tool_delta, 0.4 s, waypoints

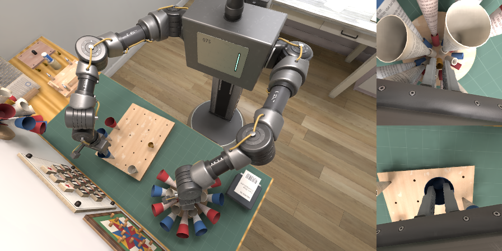R -460 789 217, -11 98 -16, -94 -5 33, 18. L -64 843 27, -11 99 0, -3 0 100, 14. Base. Camera 925, -6 91 40, 100 7 0

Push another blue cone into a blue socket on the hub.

R504499478500500501502 L499500503500499500496
